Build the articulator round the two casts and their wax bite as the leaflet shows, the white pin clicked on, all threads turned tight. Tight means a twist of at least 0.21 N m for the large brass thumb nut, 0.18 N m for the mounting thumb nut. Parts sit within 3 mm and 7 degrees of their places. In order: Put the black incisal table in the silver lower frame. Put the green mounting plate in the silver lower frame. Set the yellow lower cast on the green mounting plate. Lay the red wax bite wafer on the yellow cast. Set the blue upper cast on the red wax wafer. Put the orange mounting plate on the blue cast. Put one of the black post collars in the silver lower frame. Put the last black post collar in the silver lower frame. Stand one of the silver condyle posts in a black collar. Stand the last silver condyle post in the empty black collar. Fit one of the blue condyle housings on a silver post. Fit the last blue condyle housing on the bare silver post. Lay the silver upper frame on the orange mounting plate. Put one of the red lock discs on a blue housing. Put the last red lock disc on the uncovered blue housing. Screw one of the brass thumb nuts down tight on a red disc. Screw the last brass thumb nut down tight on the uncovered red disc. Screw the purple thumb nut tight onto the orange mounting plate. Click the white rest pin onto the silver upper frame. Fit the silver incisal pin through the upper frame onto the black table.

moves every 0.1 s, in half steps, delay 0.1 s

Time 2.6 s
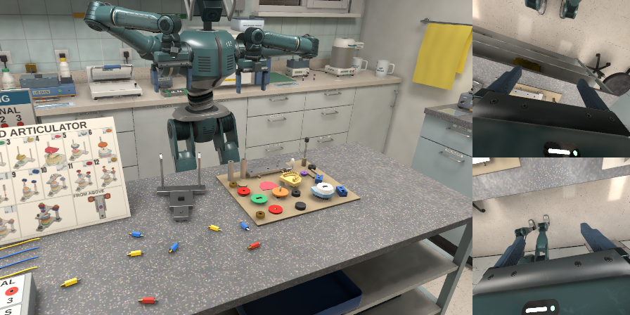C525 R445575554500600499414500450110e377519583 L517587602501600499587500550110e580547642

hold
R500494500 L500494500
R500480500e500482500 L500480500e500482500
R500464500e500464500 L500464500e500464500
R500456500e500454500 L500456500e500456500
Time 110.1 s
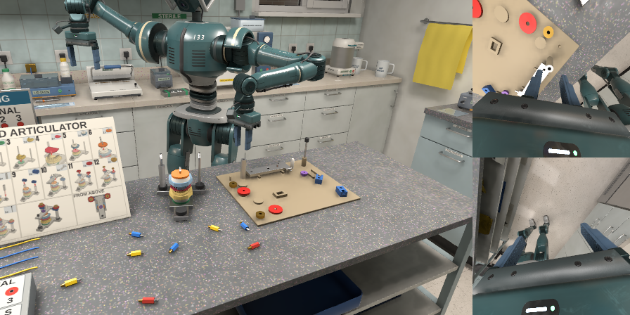C525 R355565590499600500408500539110e337509662 L508617523500600500426500568035e570554564

L504540501
L500522500
hold
hold
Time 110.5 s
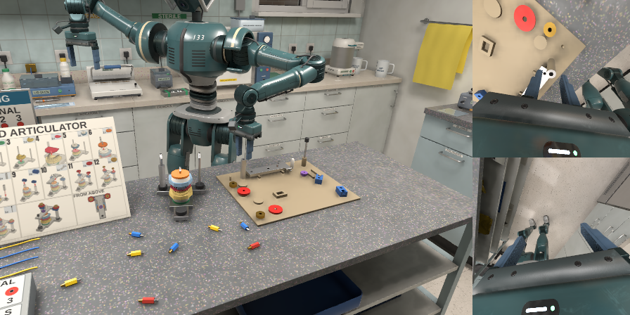C525 R355565590499600500408500539110e337509662 L509625523500600501426500568035e570555565

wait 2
L500520500498500500500
L498540498498498502500
L498546498
L500538498
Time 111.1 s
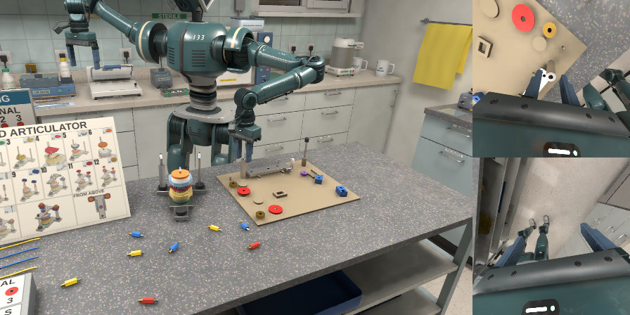C525 R355565590499600500408500539110e337509662 L509629523500600500426500567035e570556564

L500522500
L500508500
hold
hold
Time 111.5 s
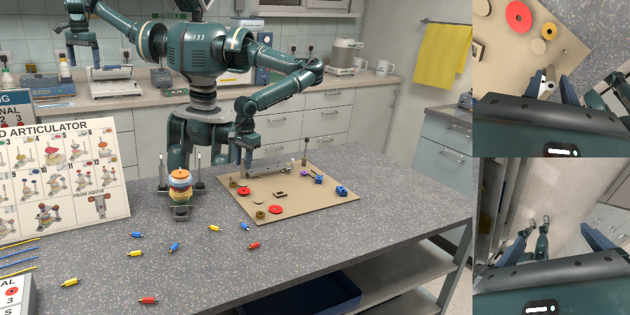C525 R355565590499600500408500539110e337509662 L509634522500600500426500567035e569558564

L500500500500500500465
hold
hold
hold
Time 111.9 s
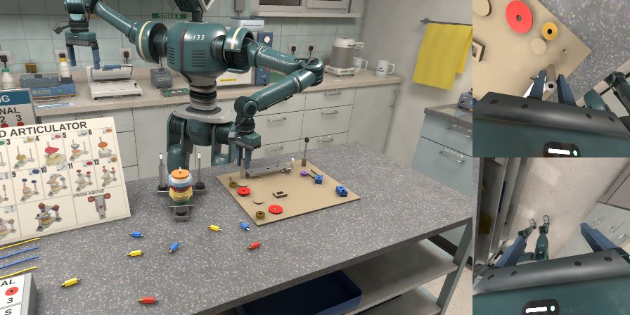C525 R355565590499600500408500539110e337509662 L509634522500600500426500567020e569558564

hold
hold
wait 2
L500460500
L496420497500498500500
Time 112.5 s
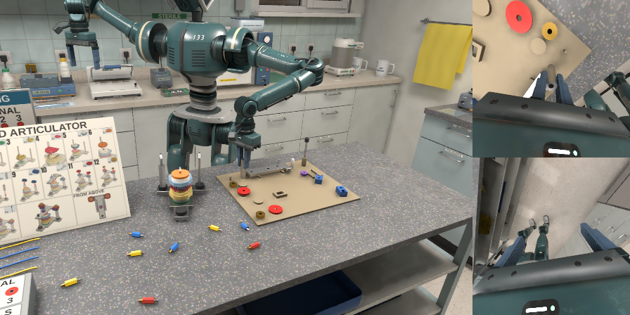C525 R355565590499600500408499539110e337509662 L509634523500600500426500567018e569558564

L481398489500488500500
L463400478500476500500e480482473
L439406462500460500500
L421410449500448498500
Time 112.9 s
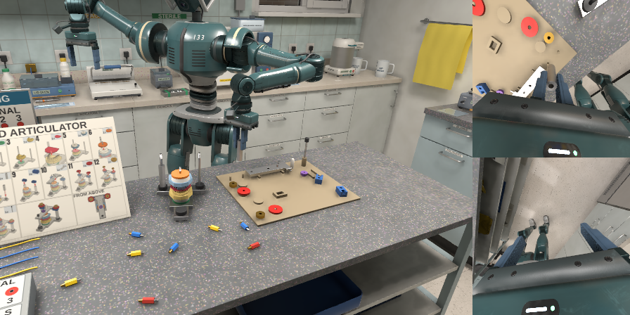C525 R355565590499600500408499539110e337509662 L504613519499600499418500557018e568554562

L411414446500442500500
L413416446500442500500
L419420451500444500500
L426430456500450500500
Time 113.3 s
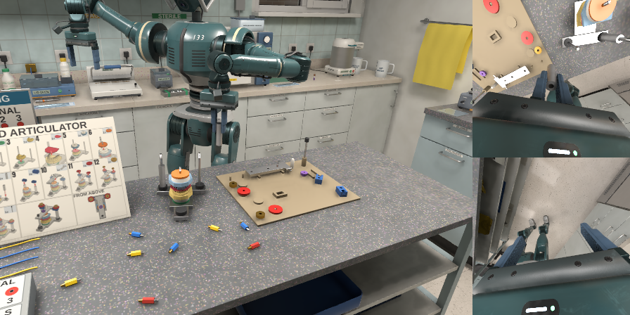C525 R355565590499600500408499539110e337509662 L486594508500600500402500519018e553552548

L437452462498458500500
L448478468498464500500
L467518479500476500500
L485548490500488502500
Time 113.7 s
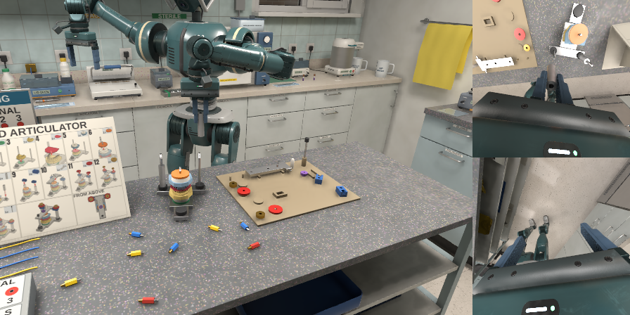C525 R355565590499600500408499539110e337509662 L473586501500600500401500489018e537549540

L496554497
L500542500
L500524500
hold
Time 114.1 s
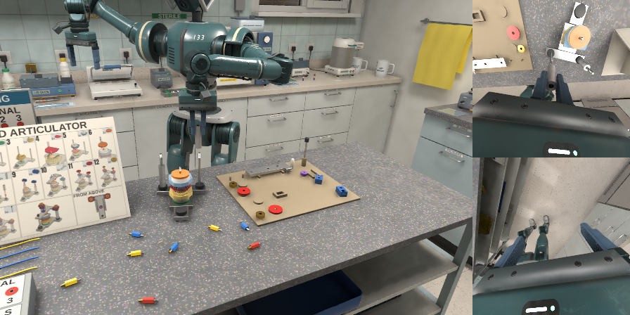C525 R355565590499600500408499539110e337509662 L472596500499600500401499486018e536552539

hold
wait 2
L500502500
L502506498
L502510498
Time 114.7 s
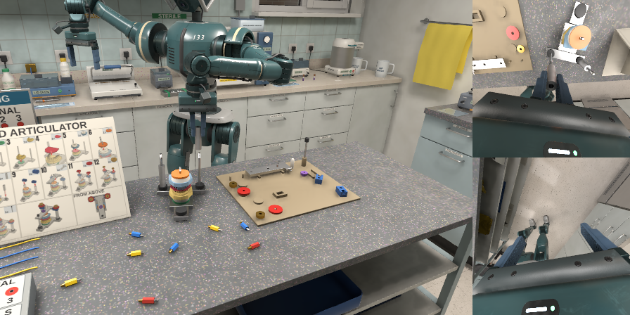C525 R355565590499600500408500539110e337509662 L472597500499600500401499487018e537553539

L503510496
L502510498
L502510498
L502510500
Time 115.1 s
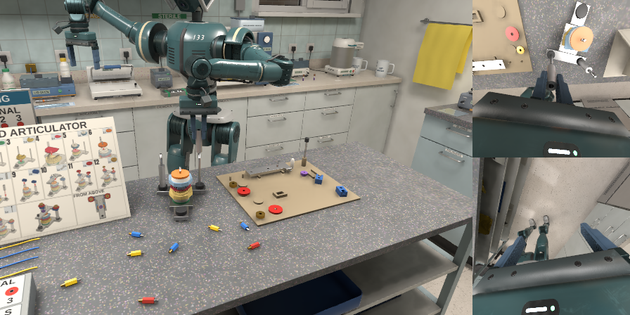C525 R355565590499600500408500539110e337509662 L473599500499600500401499486018e537554539

L500510500
L500510500
L500510500
L500510500
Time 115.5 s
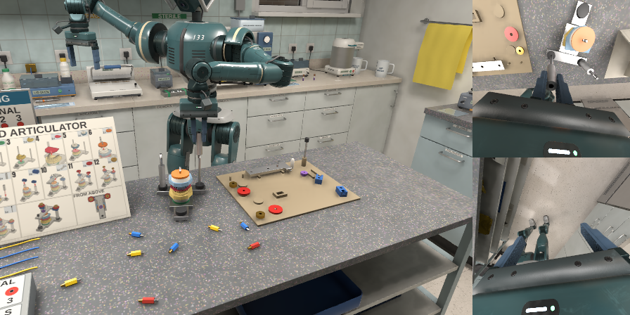C525 R355565590499600500408500539110e337509662 L473601500499600500401499486018e537555540

L500510500
L500510500
L500510500
L500510500
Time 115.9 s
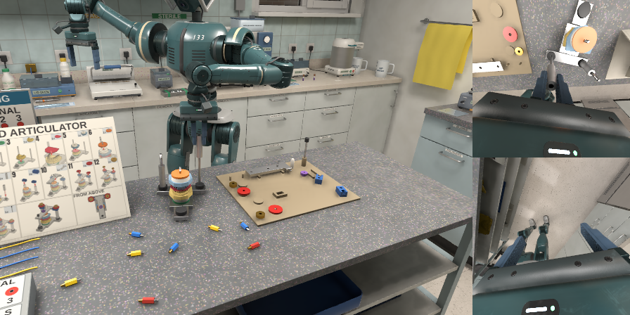C525 R355565590499600500408500539110e337509662 L473603500499600500401499486018e537555540

L500510500e502494500
L500508500e502494500
hold
hold
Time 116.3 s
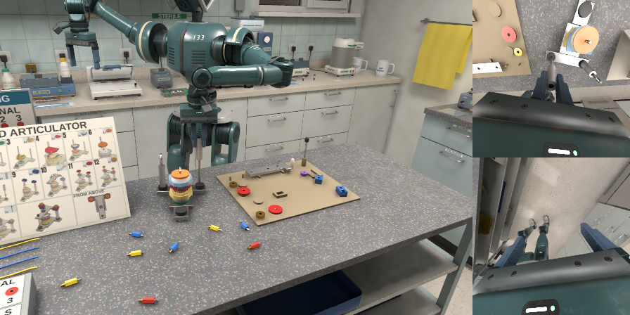C525 R355565590499600500408500539110e337509662 L473605499499600500401499486018e537555540

hold
L500524502
L500550502
L500564500
L500566500
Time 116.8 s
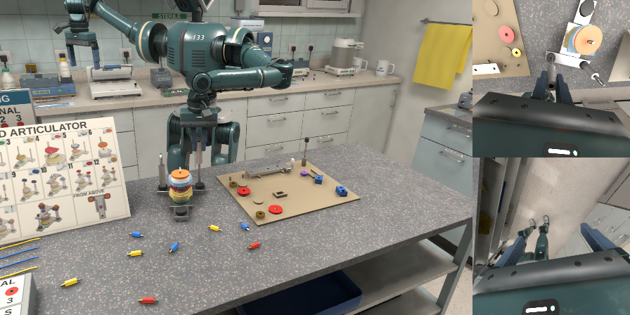C525 R355565590499600500408500539110e337509662 L473610500499600500401499486018e537557540

L500566502
L502562500
L502550500
L502536502
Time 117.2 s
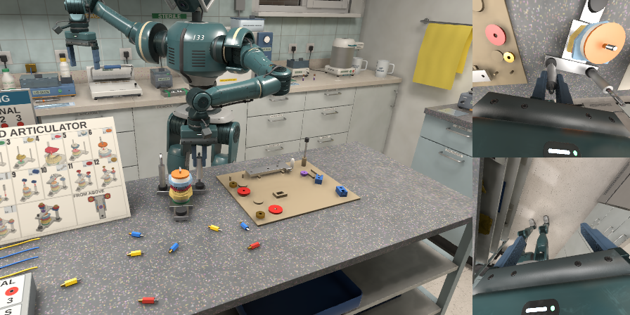C525 R355565590499600500408500539110e337509662 L473625499499600500401499486018e536564541

L502518502
hold
hold
L500500500
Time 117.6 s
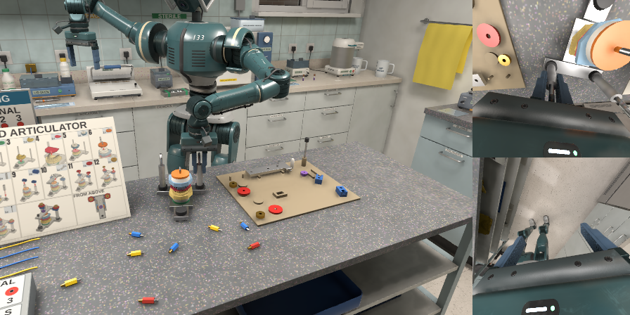C525 R355565590499600500408500539110e337509662 L472628499499600500401499486018e536564541

hold
hold
hold
L500500500500500500511
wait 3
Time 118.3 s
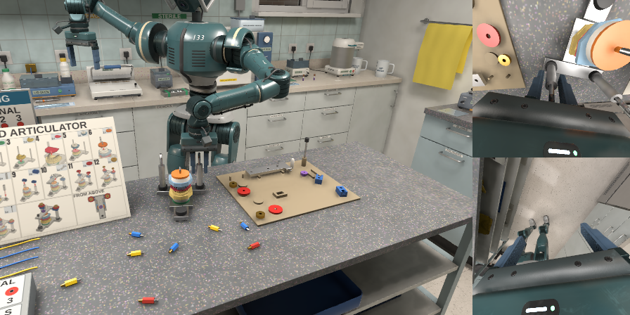C525 R355565590499600500408500539110e337509662 L473628499499600500401499486029e536564541

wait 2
L500462500
L500422500
L500394498500500500500
L502392500
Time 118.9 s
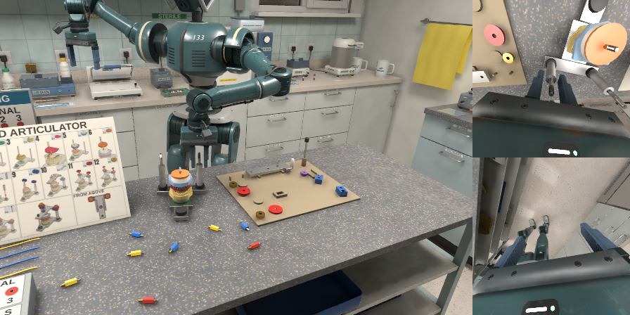C525 R355565590499600500408499539110e337509662 L473620499499600499401499486029e537561540

L510406500
L522430499502500498510
L549464500
L575490500500500500500
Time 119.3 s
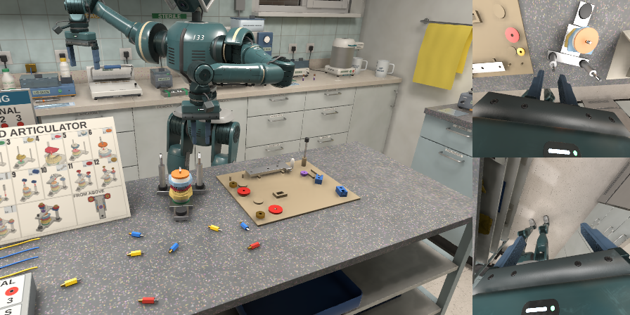C525 R355565590499600500408500539110e337509662 L475601500499600500401499487029e539554540

L603512502
L621524503
L631530502
L631528502
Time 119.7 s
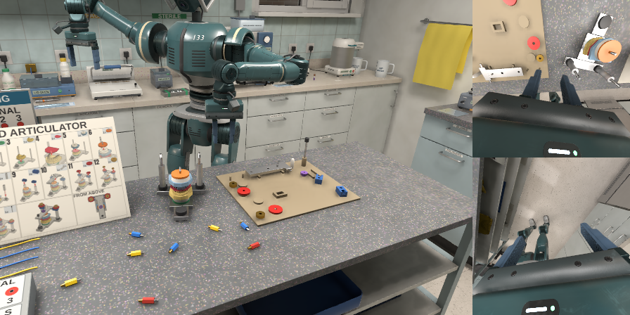C525 R355565590499600500408500539110e337509662 L495602500499600500401499487039e553554548

L631528502500498498500
L633530503
L631530502
L631528502
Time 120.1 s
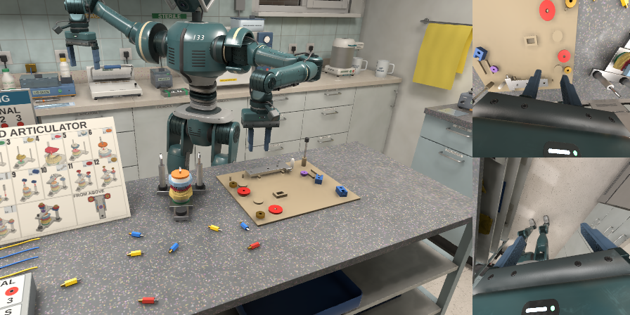C525 R355565590499600500408500539110e337509662 L523608500499600500401499486039e567553561

L631528502
L631528502500500498500
L633528503
L631528502
